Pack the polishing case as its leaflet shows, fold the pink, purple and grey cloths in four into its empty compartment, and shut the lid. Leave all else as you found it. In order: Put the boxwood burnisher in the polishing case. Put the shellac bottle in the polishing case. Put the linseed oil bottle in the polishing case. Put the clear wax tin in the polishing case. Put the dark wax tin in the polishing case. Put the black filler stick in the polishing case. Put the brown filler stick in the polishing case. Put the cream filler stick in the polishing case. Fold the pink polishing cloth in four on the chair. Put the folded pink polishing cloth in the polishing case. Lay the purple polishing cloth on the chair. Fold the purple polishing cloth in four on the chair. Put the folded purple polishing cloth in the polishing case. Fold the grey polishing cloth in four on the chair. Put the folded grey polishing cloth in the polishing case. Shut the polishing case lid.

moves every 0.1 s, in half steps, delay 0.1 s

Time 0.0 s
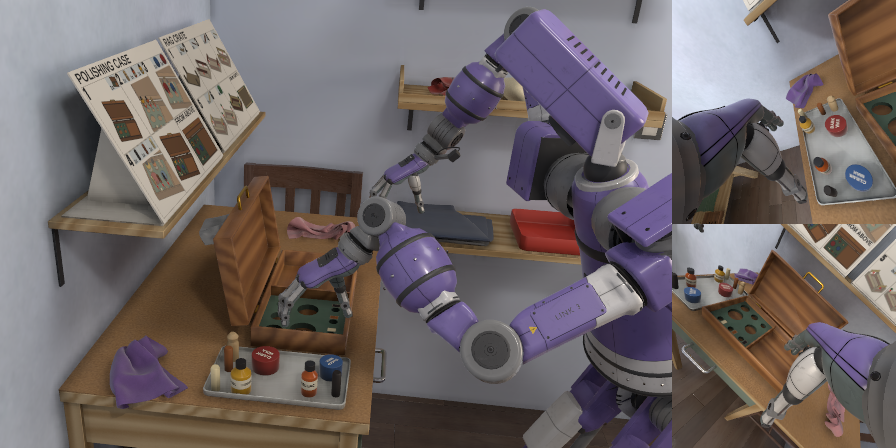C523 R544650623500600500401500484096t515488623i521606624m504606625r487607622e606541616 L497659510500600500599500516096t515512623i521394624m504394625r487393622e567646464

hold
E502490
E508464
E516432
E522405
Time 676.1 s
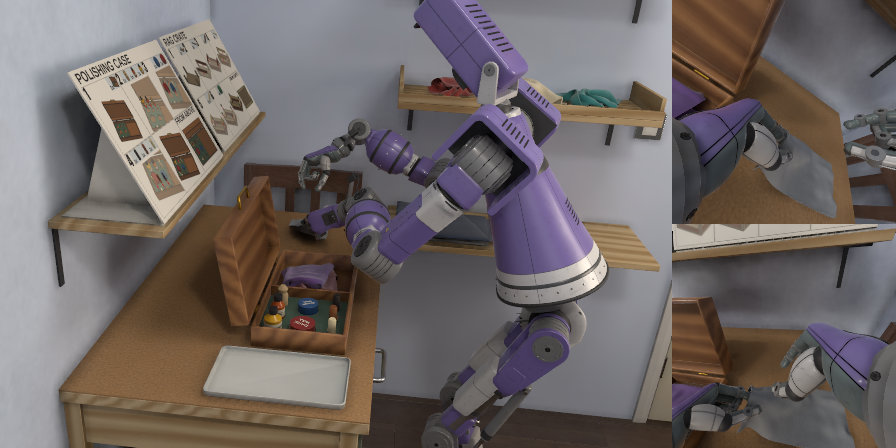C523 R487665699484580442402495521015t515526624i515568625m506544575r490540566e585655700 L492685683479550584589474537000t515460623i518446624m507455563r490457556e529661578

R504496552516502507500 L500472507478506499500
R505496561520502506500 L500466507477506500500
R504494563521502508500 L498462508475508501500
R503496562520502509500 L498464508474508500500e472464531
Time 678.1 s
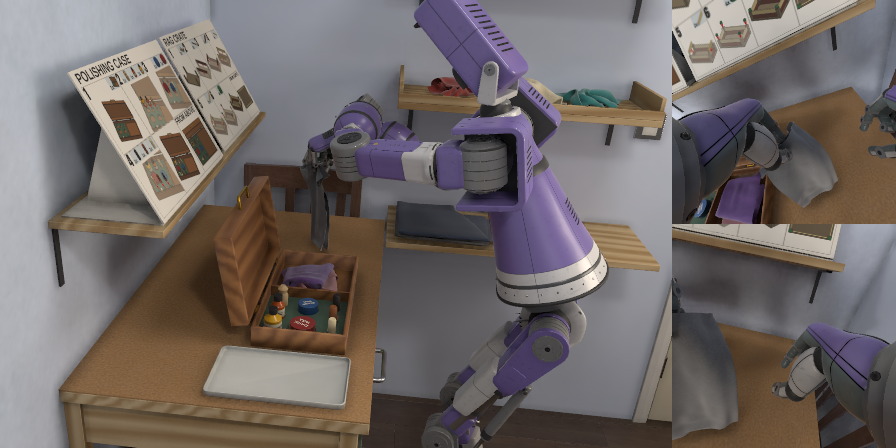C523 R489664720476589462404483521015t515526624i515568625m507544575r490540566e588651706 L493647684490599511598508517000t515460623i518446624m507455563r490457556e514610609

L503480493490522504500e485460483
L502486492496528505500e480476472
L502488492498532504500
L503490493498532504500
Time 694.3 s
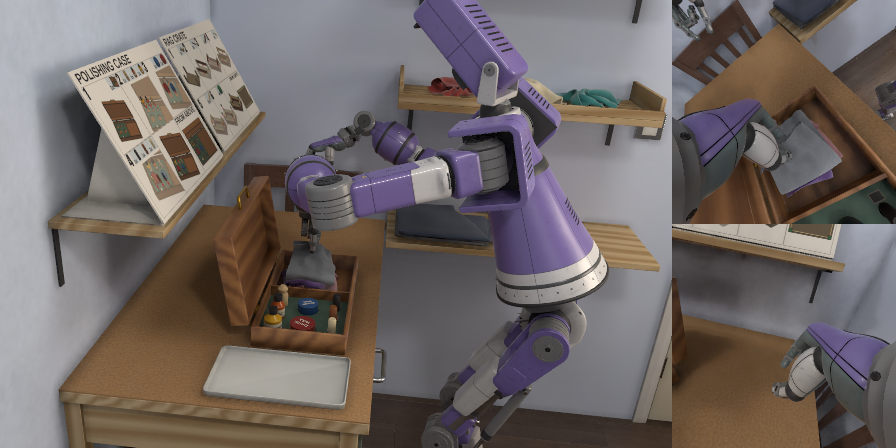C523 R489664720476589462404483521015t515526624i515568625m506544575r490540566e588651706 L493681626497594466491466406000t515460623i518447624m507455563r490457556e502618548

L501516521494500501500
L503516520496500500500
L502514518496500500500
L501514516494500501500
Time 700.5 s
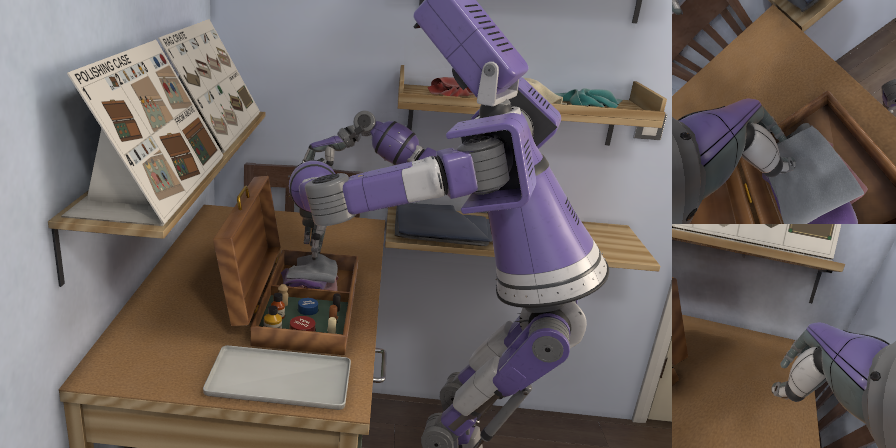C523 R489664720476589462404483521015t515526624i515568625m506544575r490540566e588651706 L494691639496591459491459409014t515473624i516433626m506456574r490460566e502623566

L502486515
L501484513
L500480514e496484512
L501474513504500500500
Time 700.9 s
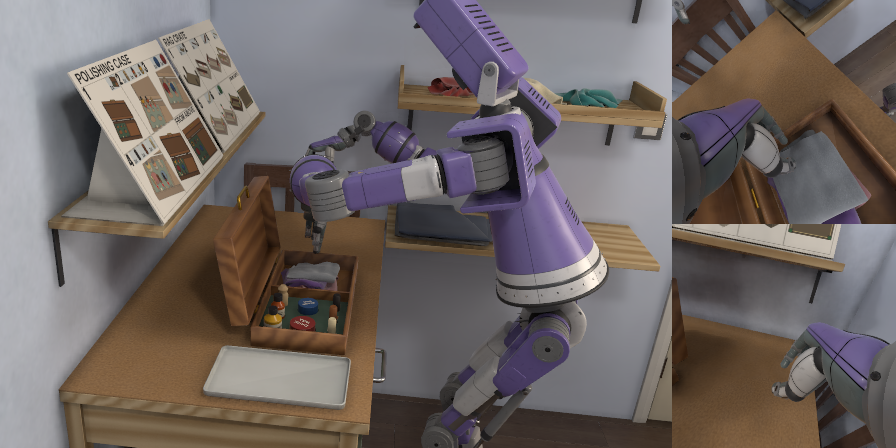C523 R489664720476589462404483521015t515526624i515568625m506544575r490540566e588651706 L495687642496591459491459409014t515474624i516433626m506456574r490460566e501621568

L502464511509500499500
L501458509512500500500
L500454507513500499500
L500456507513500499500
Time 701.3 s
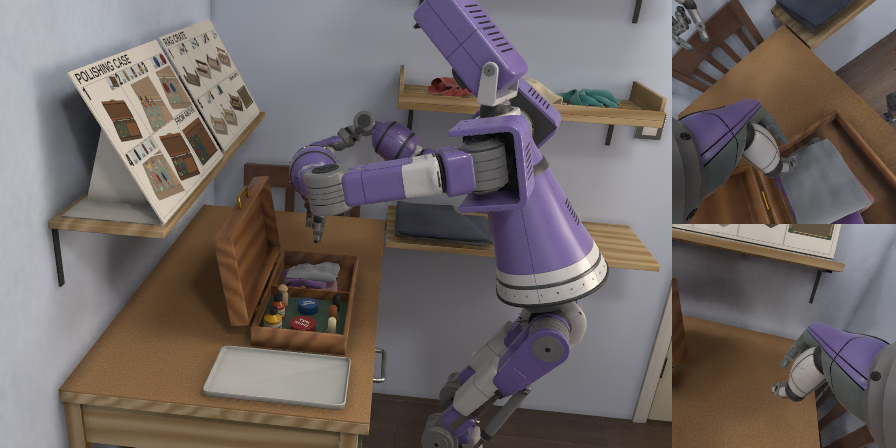C523 R489664720476589462404482521015t515526624i515568625m506544575r490540566e588651706 L495679645496594466490466407014t515474624i516433626m506456574r490460566e500618566

L500460507512500500500
L499472503509500499500
L501482502
L501492502502500499500
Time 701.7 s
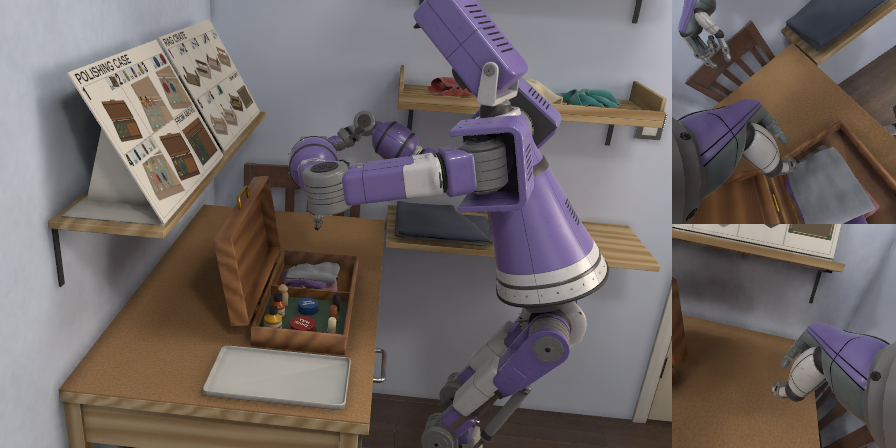C523 R489664720476589462404482521015t515526624i515568625m506544575r490540566e588651706 L495672646497596473490473404014t515474624i516433626m506456574r490460566e500617563

hold
hold
R501502497501500502500 L499496498503498501500
R502504492505502504500 L495490496507494500500
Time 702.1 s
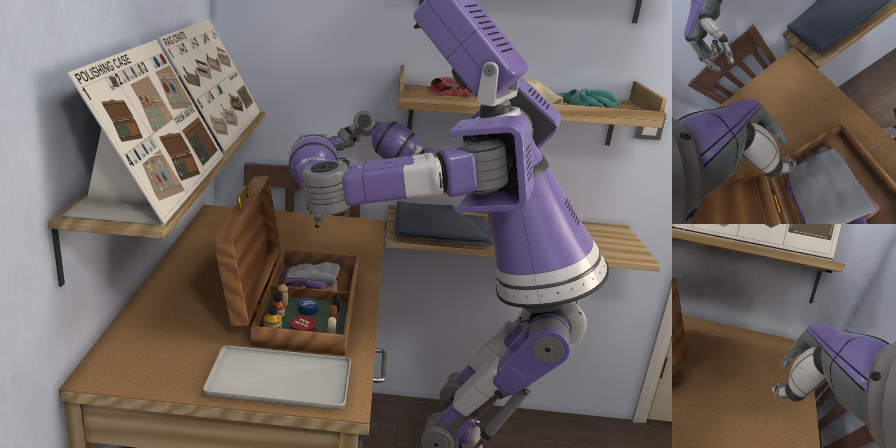C523 R489664720476589462404482521015t515526624i515568625m507544575r490540566e588651706 L495671647497597474490474404014t515474624i516433626m506456574r490460566e500617562

R503508482507504507500 L494482494512488500500
R503512475508504509500 L493476493515482502500
R505514474509506511500 L492472491517480501500
R505512474512506511500 L491468489519480500500e504492457
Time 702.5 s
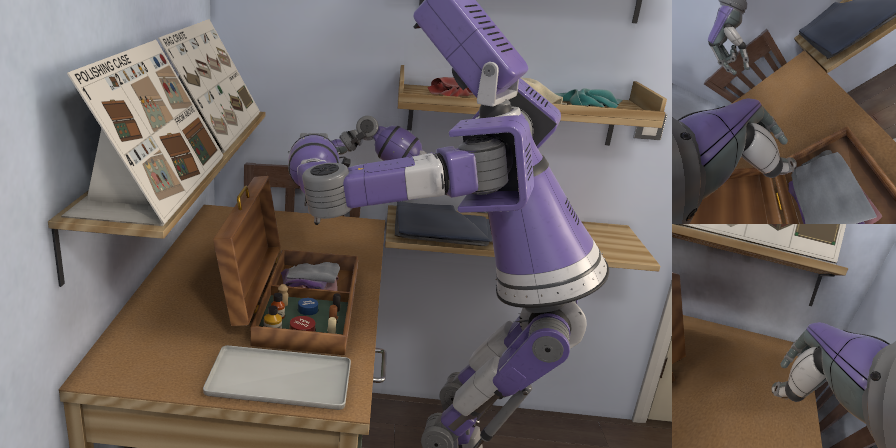C523 R489666716470590468405476522015t515526624i515568625m507544575r490540566e593656703 L494667646499599483500483401014t515474624i516433626m506456574r490460566e500616555

R504514472513506513500 L489468490520480502500e506492456
R504514472511506514500 L491470489520480502500e509496457
R504514472510506513500 L490472487520480502500
R504512472510506513500 L489472486519478504500
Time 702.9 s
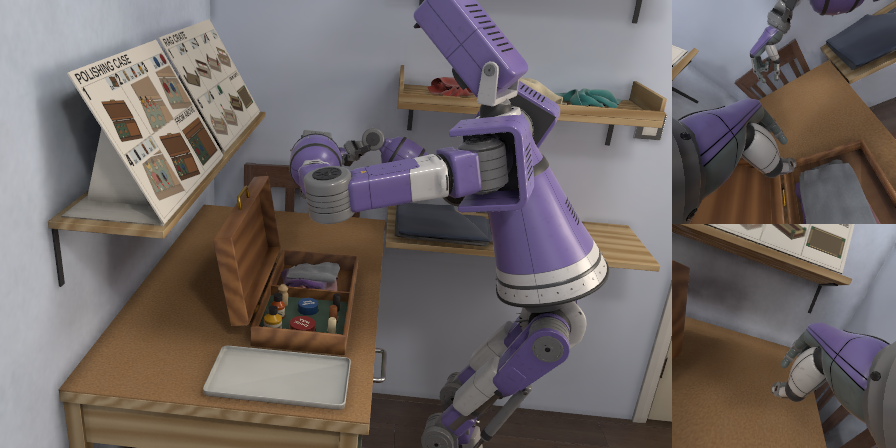C523 R490669710460589478409465524015t515526624i515568625m506544575r490540566e599662697 L492660644500600498516498401014t515474624i516433626m506456574r490460566e502615546

R504516469512506511500 L487470482516474507500
R504514472510506513500 L487468482515472509500
R504514472508502514500 L487468480515472509500
R504514472508496516500 L485468476516472511500
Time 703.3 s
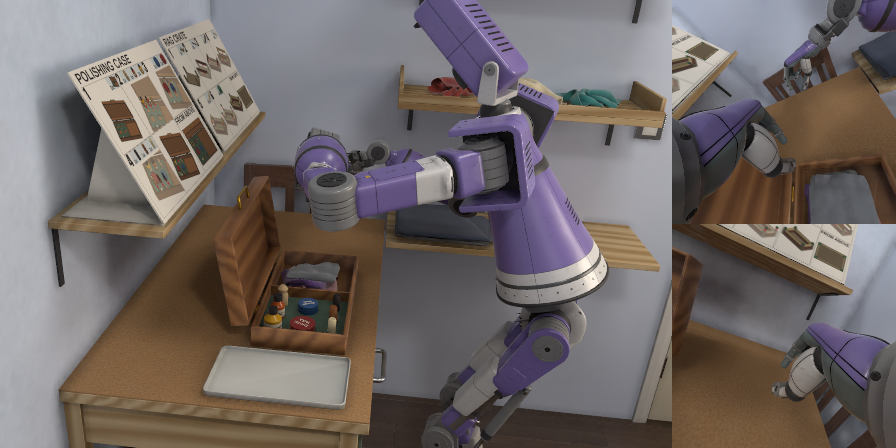C523 R490672704450586487414454524015t515526624i515568625m506544575r490540566e604668690 L488653641493599510535512407014t515474624i516433626m506456574r490460566e504615537

R502514473508494516500 L485470476515472512500
R501516471505494516500 L483470477515470512500
R501516471505494516500 L485470479515470509500
R503516470505494516500 L485470476515470509500
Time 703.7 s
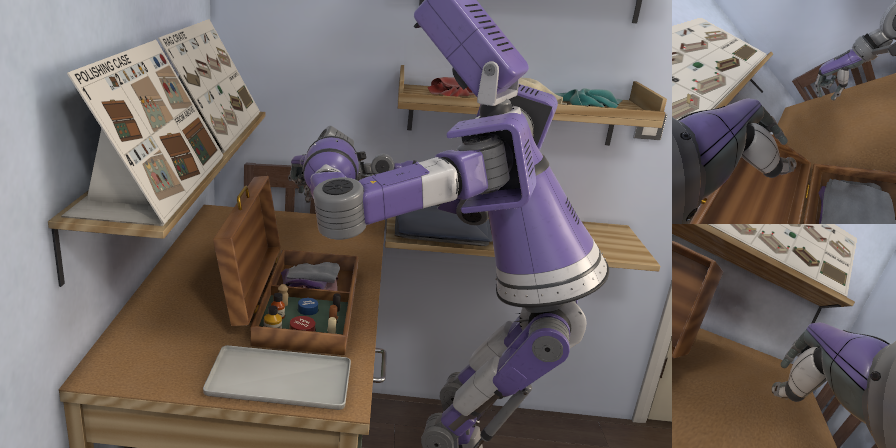C523 R490675698441580489420443518015t515526624i515568625m506544575r490540566e609670687 L484646636482596519552526419014t515474624i516433626m506456574r490460566e507616531

R503514470506494517500 L485470476516472511500
R502514473507494515500 L485472479515472512500e506500487
R500516474507494515500 L486472481514472510500
R500514477504494514500 L487472482513474509500
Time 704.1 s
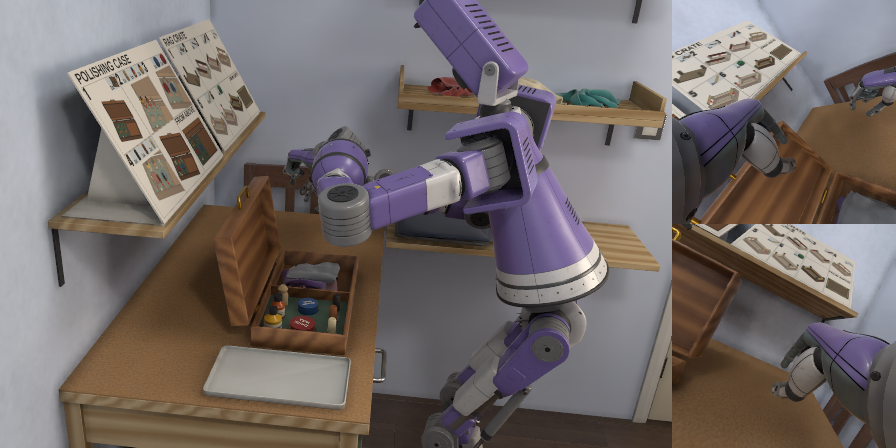C523 R490677692433573490426434511015t515526624i515568625m507544575r490540566e613671685 L481639631470592525566540436014t515474624i516433626m506456574r490460566e508617528

R501510483505496511500 L490480485511480507500
R501506487503498508500 L495488492508488505500
R500504493 L497494495
hold
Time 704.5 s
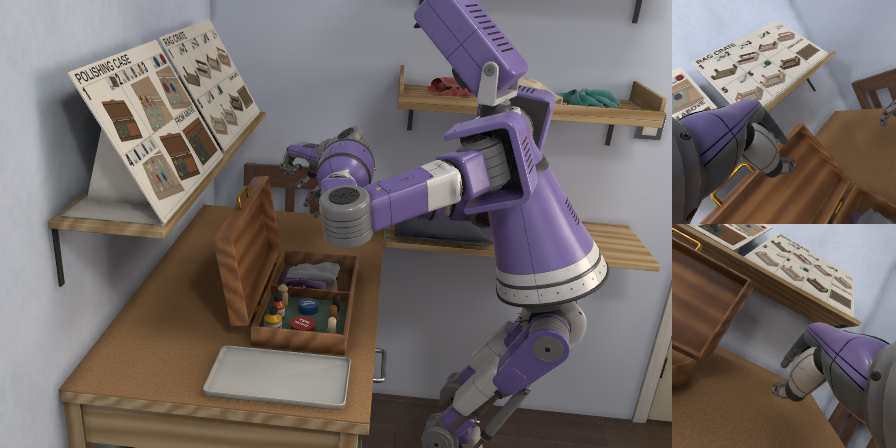C523 R490679688428568491431428507015t515526624i515568625m506544575r490540566e615671686 L478635629463588528572547448014t515474624i516433626m506456574r490460566e509617527

R500500500
hold
B499500500
B492500500
B478500500
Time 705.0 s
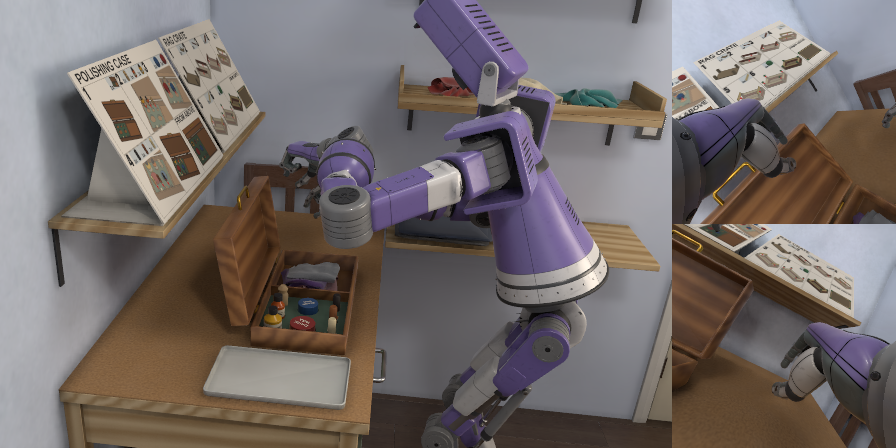C523 R490679688428568490431428508015t515526624i515568625m506544575r490540566e616671686 L478635628463589528572546448014t515474624i516433626m506456574r490460566e510617527

L506498499 B463500500
B451500500
B445500500
B444500500
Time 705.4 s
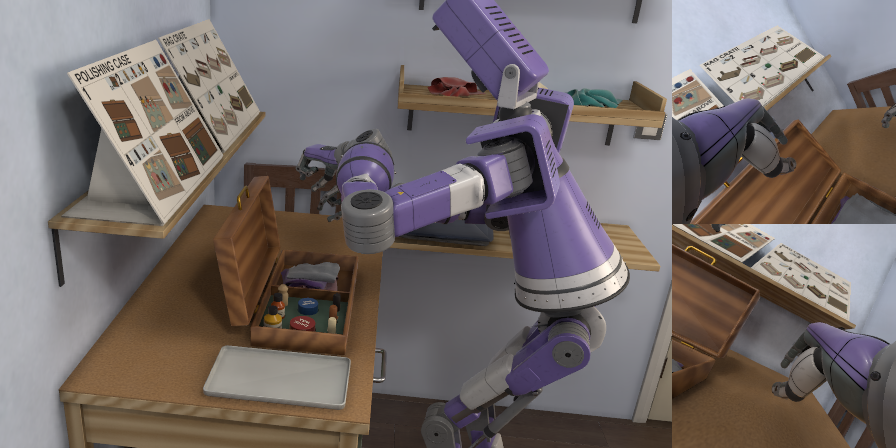C523 R506679681428568490431428507015t515526624i515568625m506544575r490540566e634671678 L495635622463589528571547448014t515474624i516433626m506456574r490460566e528617520

B449500501
B459500501
L494502501500498500500 B472500500
L492504503 B487500500
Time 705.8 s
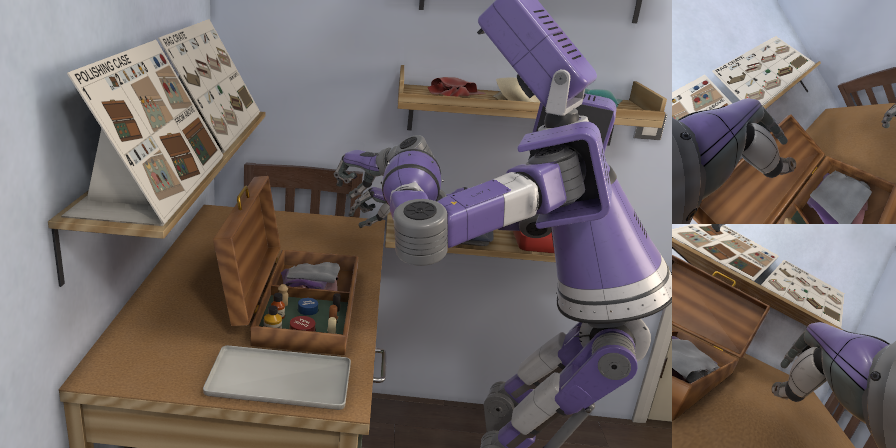C523 R525679673427568490431428507015t515526624i515568625m506544575r490540566e651671671 L514635613462588528571547448014t515474624i516433626m506456574r490460566e545618512

hold
hold
hold
hold
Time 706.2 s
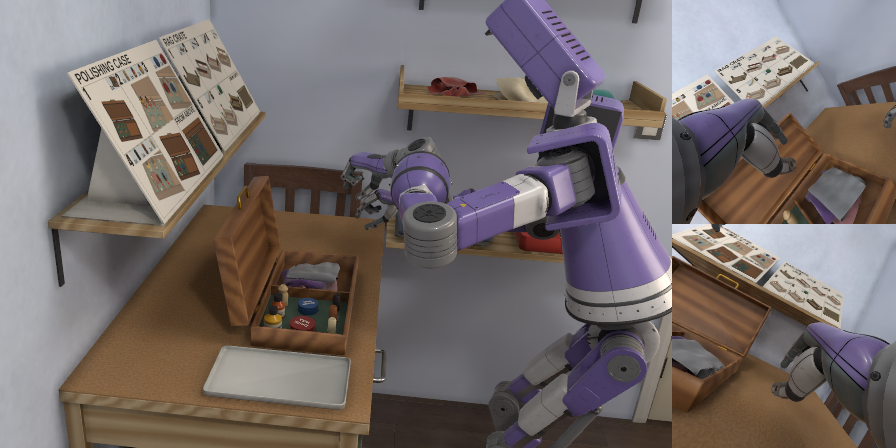C523 R526679673428568490431428508015t515526624i515568625m506544575r490540566e651671671 L514636613462588527572547449014t515474624i516433626m506456574r490460566e545618512

hold
hold
hold
L490498499500498500500
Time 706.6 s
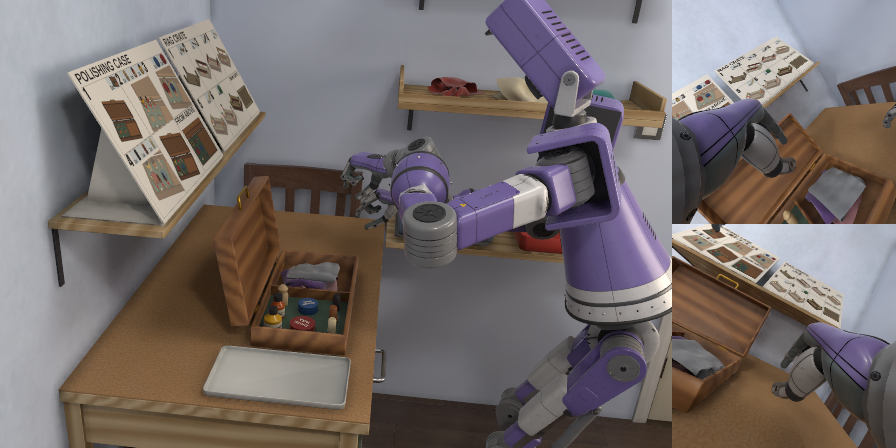C523 R526679673428568490431428507015t515526624i515568625m506544575r490540566e651671671 L515635613462588527572547449014t515474624i516433626m506456574r490460566e545618512

L479494497500494500500
L458488493500488500500
L441484492500482500500
L433482490500480500500
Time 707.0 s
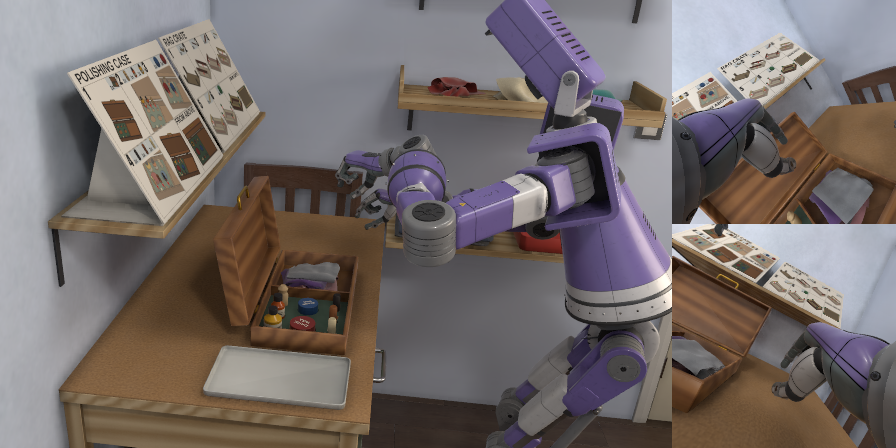C523 R526679673428568490431428507015t515526624i515568625m507544575r490540566e651671671 L508634612461588525575547453014t515474624i516433626m506456574r490460566e544617514

L430482489500480500500
L429482488499480498500
L430482489499480498500e486484523
L430480489500480500500
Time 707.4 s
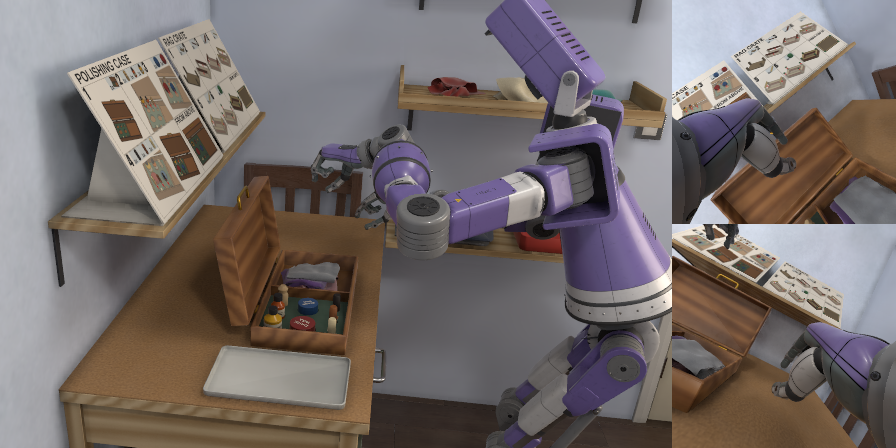C523 R526679673428568490431428507015t515526624i515568625m506544575r490540566e651671671 L493630610459589518582545465014t515474624i516433626m506456574r490460566e542615519

L433482490498480501500
L434486489498480501500
L436490492501480502500
L441496492501482502500
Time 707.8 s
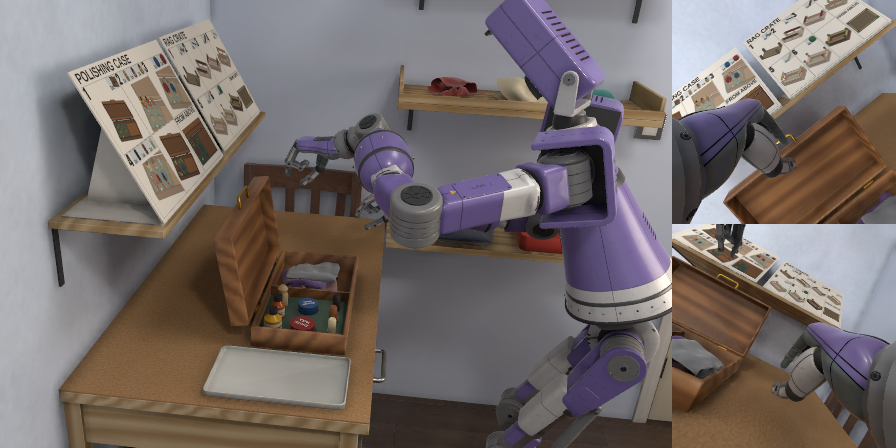C523 R526679673428568490431428507015t515526624i515568625m506544575r490540566e651671671 L478626607456589511586545477014t515474624i516433626m506456574r490460566e539613526

L448500492500486500500
L451504493500490500500
L455510492499494503500e495496515
L458516493499494503500
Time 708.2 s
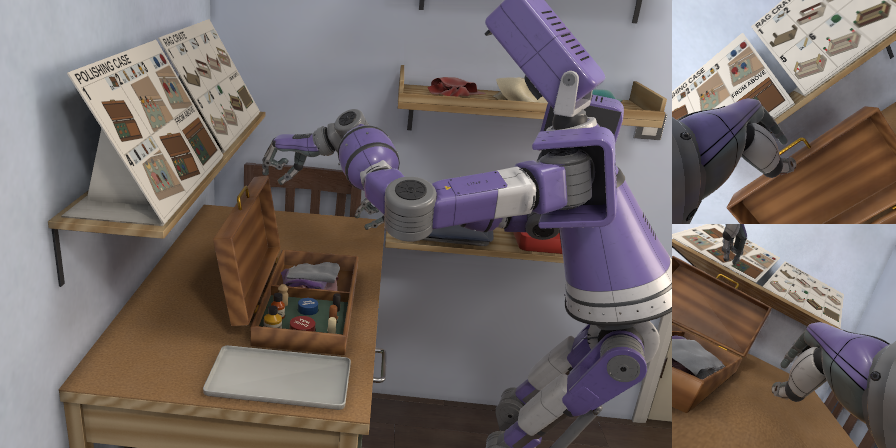C523 R526679673428568490431428507015t515526624i515568625m506544575r490540566e651671671 L466627606456589507588545486014t515474624i516433626m506456574r490460566e538613531

L462518495500494500500
L465518496500494500500
L469516496501496502500
L476514496501496502500
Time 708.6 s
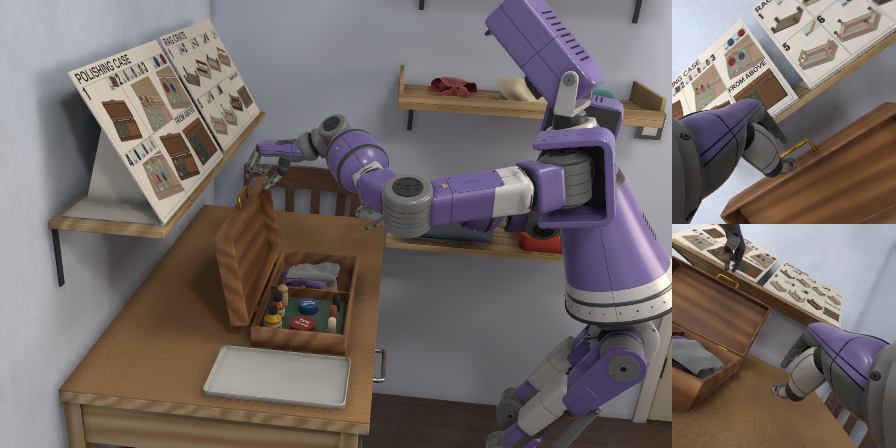C523 R526679673428568490431428507015t515526624i515568625m507544575r490540566e651671671 L458631605455589505589545489014t515474624i516433626m506456574r490460566e537614534

L485508498
L493504500
hold
hold
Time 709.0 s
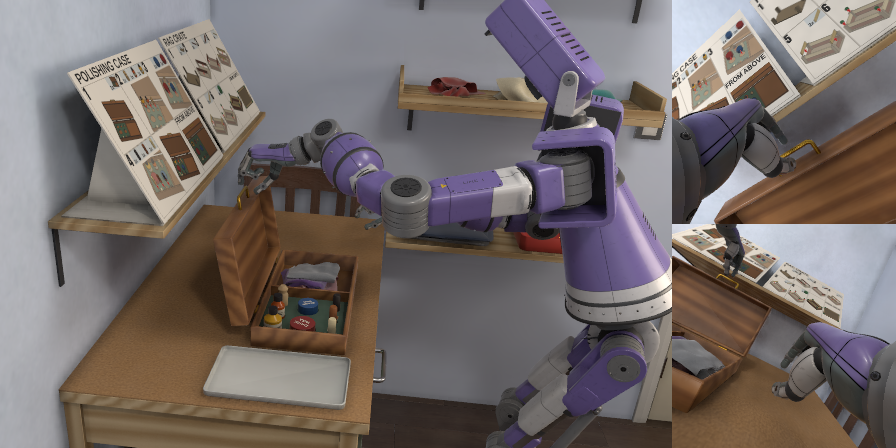C523 R526679673428568490431428507015t515526624i515568625m506544575r490540566e651671671 L455632605455589505589545491014t515474624i516433626m506456574r490460566e537614536

hold
L498502501
L496506500
L491512501
L488518500
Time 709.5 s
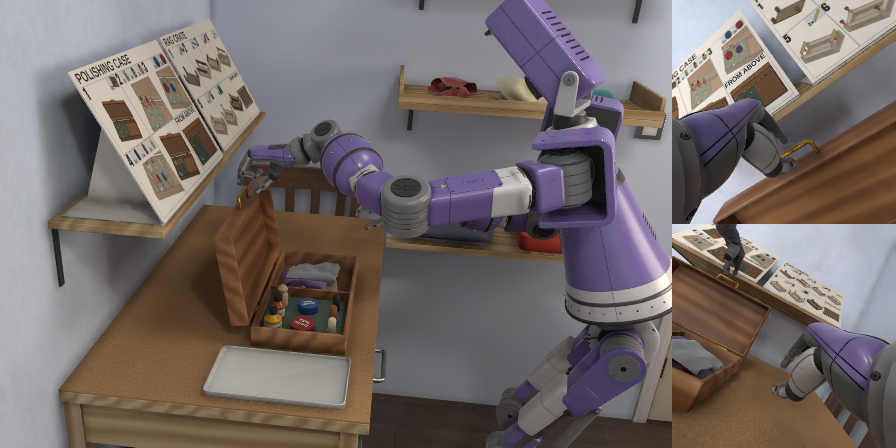C523 R526679673428568490431428507015t515526624i515568625m506544575r490540566e651671671 L454633605455589505589546491014t515474624i516433626m506456574r490460566e537615536

L487520501
L487520501t500498500i500502500
L489514502t500496499i500505499
L493508500t500498500i499502500
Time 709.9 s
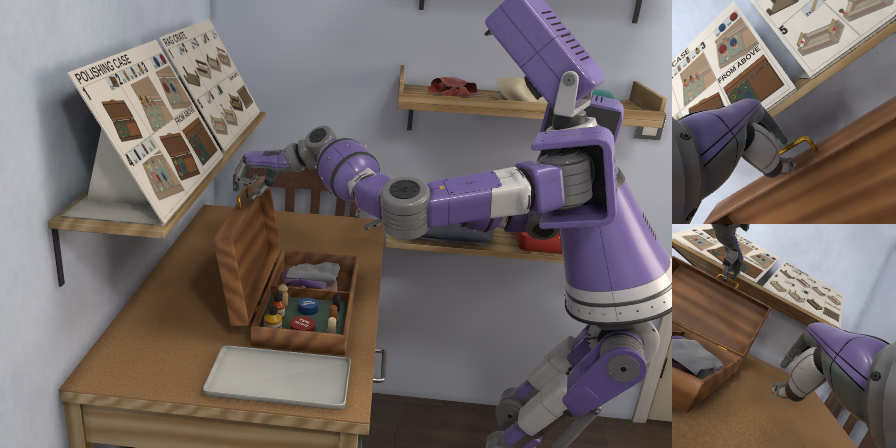C523 R526679673428568490431428507015t515526624i515568625m506544575r490540566e651671671 L451637605455589505589545491013t515473624i516434626m506456574r490460566e537616538

Lt500496499i500505499
Lt500501501i500499500
L500500500t500500501i500501500
Lt500501500i500501500
Lt501493498i501507498m500500499r500500499
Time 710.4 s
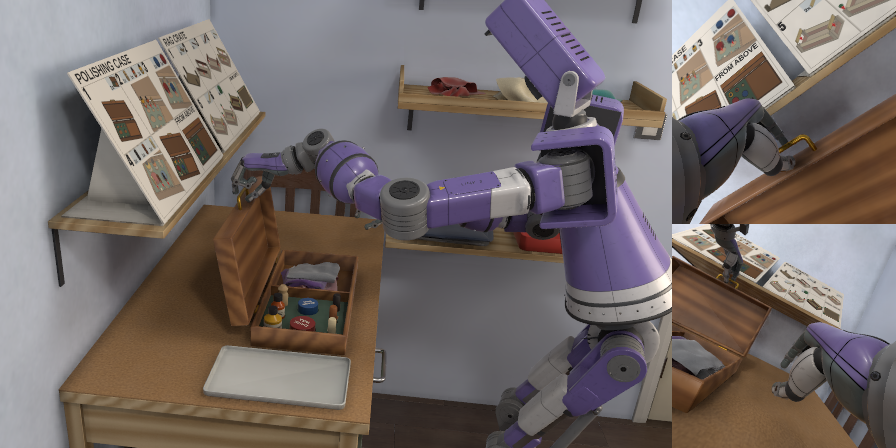C523 R526679673428568490431428507015t515526624i515568625m506544575r490540566e651671671 L451638605455589505589546491009t515471624i516436625m506456574r490460566e537616538

Lt500498500i500501500m500500501r500500501
Lt500493499i500504499m500500499r500500499
Lt501489497i501509497m500500497r500500497
Lt500500501i500500501m500500501r500500501
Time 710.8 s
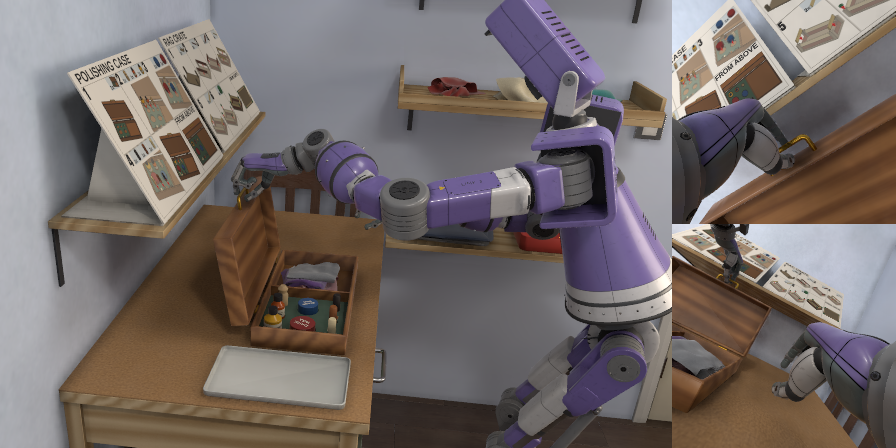C523 R526679673428568490431428507015t515526624i515568625m506544575r490540566e651671671 L451638605455589505589546491001t516465623i516441624m506456573r490460565e537616538

Lt500502501i500498501m500500502r500500501
Lt500497499i500503499m500500499r500499500
Lt499502501i499499501m500500501r500500501
Lt499501501m500500501r500500501
Lt500499500i499500500m500500501
Lt501489497i502510497m500500497r500500497
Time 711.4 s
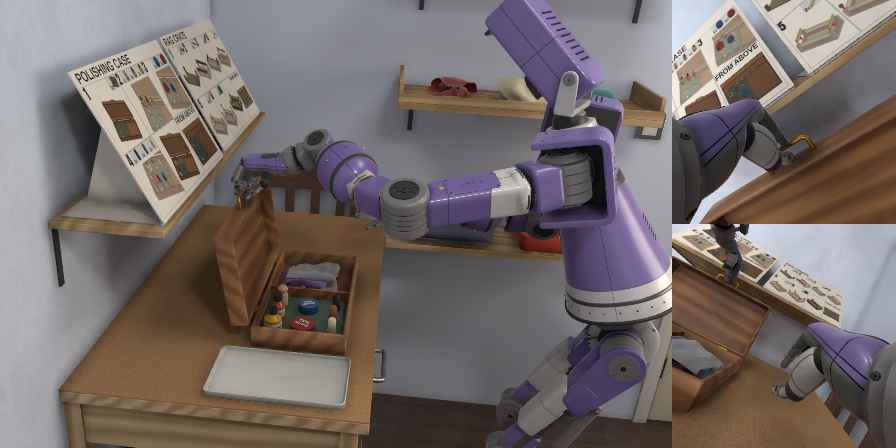C523 R526679673428568490431428507015t515526624i515568625m506544575r490540566e651671671 L451638605455589505589546491001t515464624i516441626m506457574r490460566e537616538

Lt500500501i500501500m500500501r500501500
Lt500499500i500502500m500500501r500500499
Lt500493497i501508497m500500498r500499498
Lt502485494i503516494r500500497
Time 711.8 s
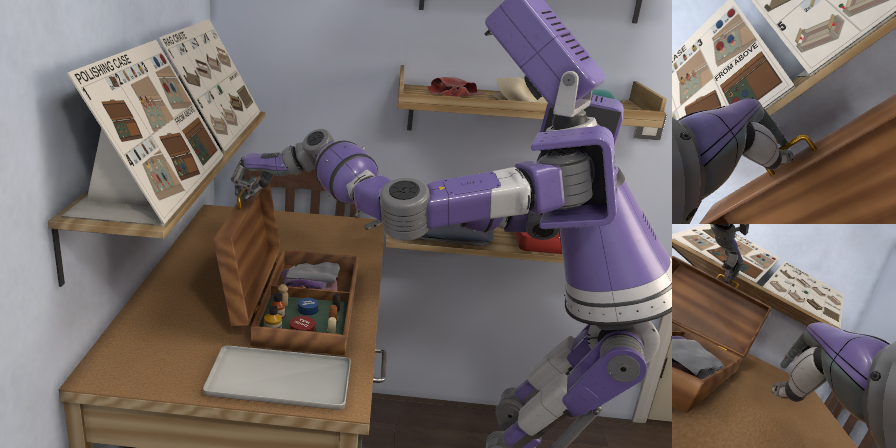C523 R526679673428568490431428507015t515526624i515568625m506544575r490540566e651671671 L451638605455589505589546491000t515460623i516445625m506457573r490460564e537616538

Lm500500497r500500497
Li502512495m500500497r500500497
Lm500500497
Lm500500497r500499497
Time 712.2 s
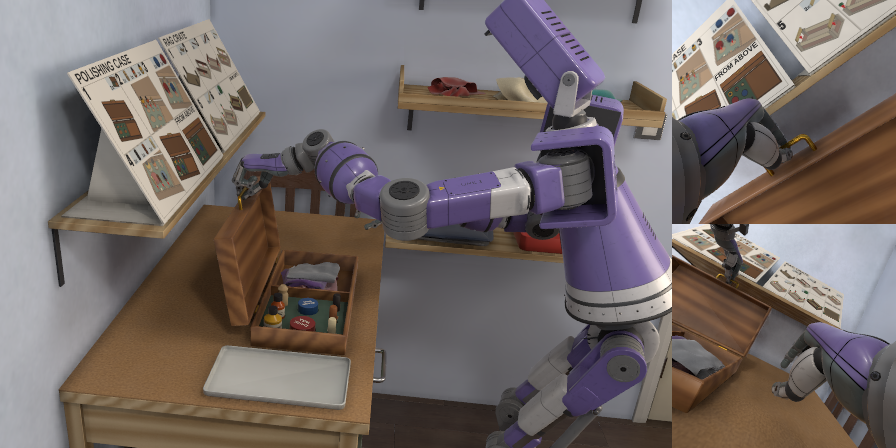C523 R526679673428568490431428507015t515526624i515568625m507544575r490540566e651671671 L451638605455589505589546491000t516459623i517448624m506456569r490459560e537616538

Lt501487495i502510496m500500497
hold
Lm500500497r500499498
hold
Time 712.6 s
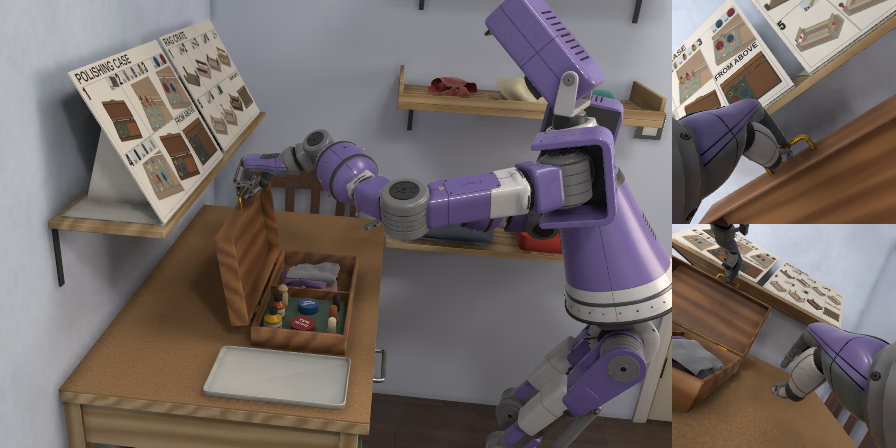C523 R526679673428568490431428507015t515526624i515568625m507544575r490540566e651671671 L451638605455589505589546491000t516459623i517448624m506456566r490458558e537616538

hold
Lm500499498r500499499
L499496503
hold
hold
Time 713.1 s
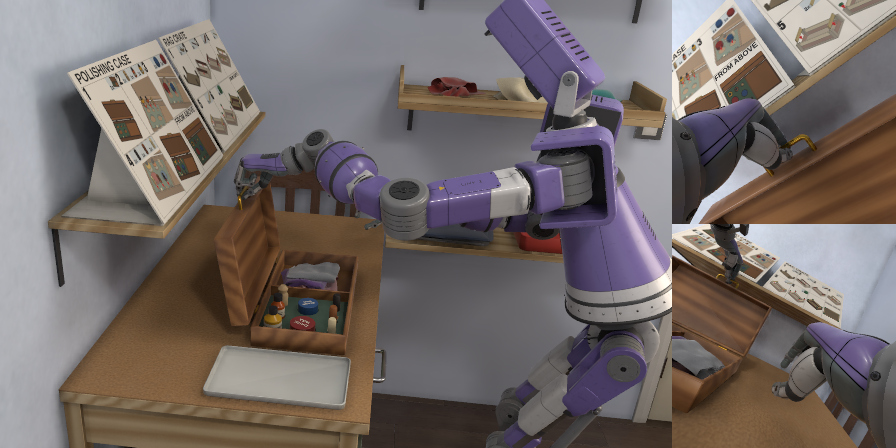C523 R526679672428568490431428507015t515526624i515568625m506544575r490540566e651671671 L450638605455589505589545491000t515459623i517448624m506455563r490457556e537616538

hold
L506494501
L510494501
L516492499
L523492500499500503500
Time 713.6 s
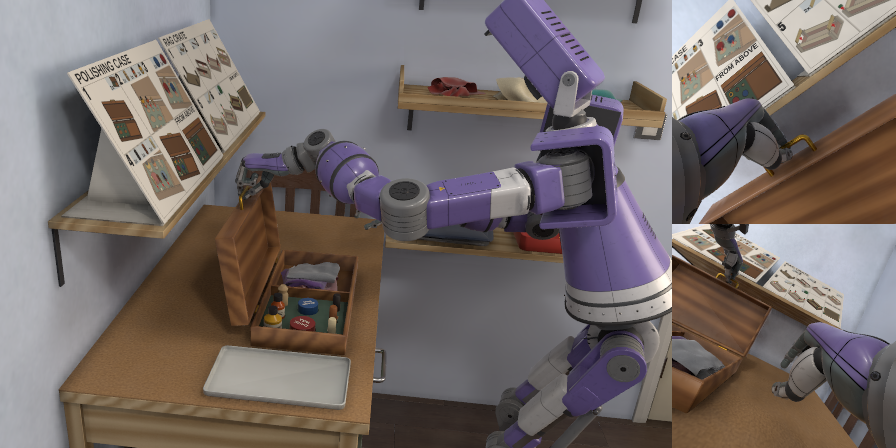C523 R526679672428568490431428507015t515526624i515568625m506544575r490540566e651671671 L452638605455589505589546491000t515459623i517448624m506455563r490457556e537617537

L531490500e503496479
L537490498499500503500t502486495
L543492497500500504500
L547494497500500504500
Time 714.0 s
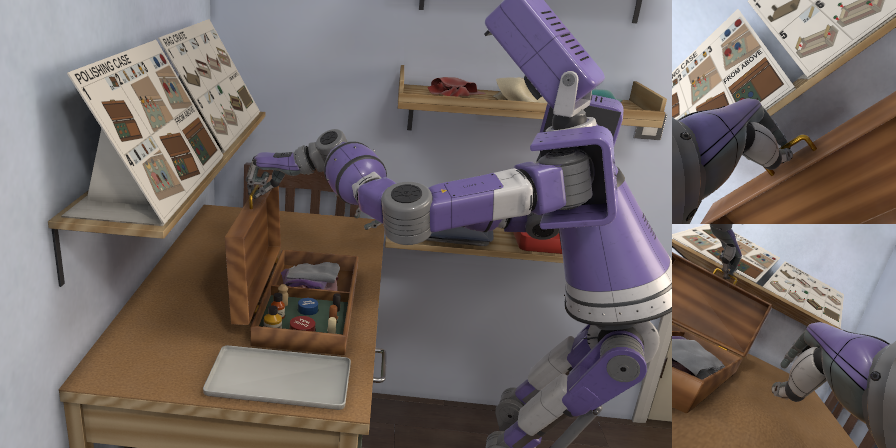C523 R526679673428568490431428507015t515526624i515568625m506544575r490540566e651671671 L460637604452587505587549491000t516459623i517448624m506455563r490457556e538617532

L550492497500500504500
L550494497
L550496497502500503500
L550498497500500504500t503485494i501509496e506502480
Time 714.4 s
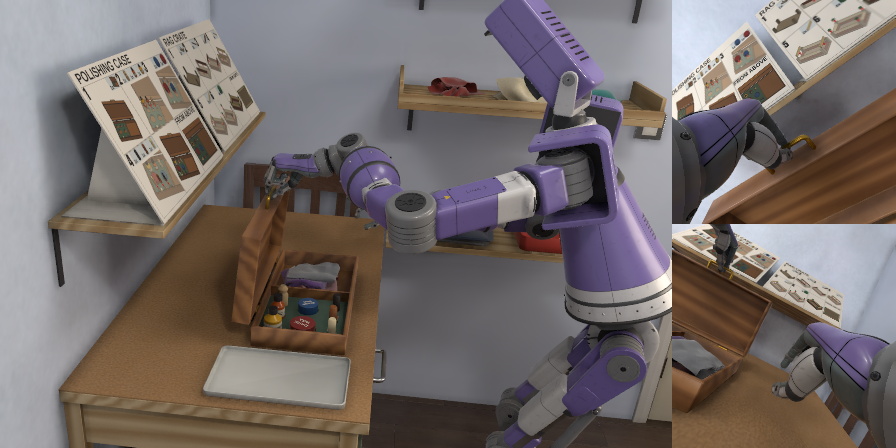C523 R526679673428568490431428507015t515526624i515568625m506544575r490540566e651671671 L470636603449586505585551491000t516460624i517448624m506455563r490457556e540619527

L550500497500500504500e507502481
L548502498500500504500e507506484
L547504497e508508486
L547506497499500503500e507508489
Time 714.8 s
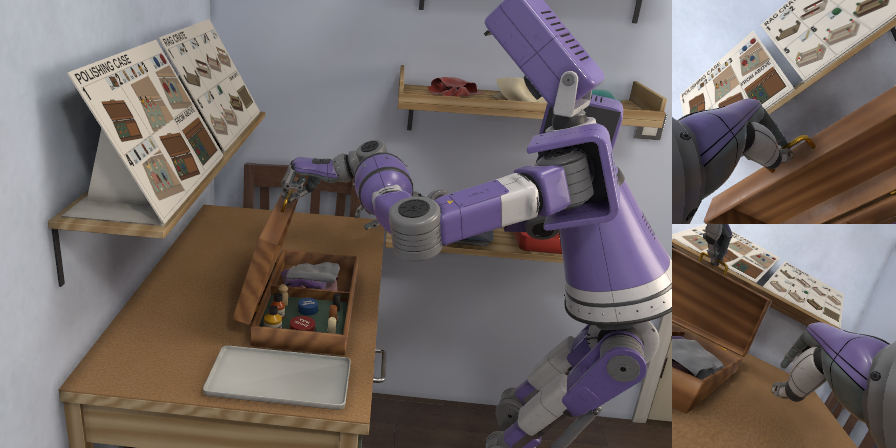C523 R526679672428568490431428507015t515526624i515568625m506544575r490540566e651671671 L480638602446584506584554491000t516460624i517448624m506455563r490457556e542621523

L547508497500500504500e507510489
L548510498500500504500e508512490
L547512496500500504500e507512493
L546514498499500506500e507512493
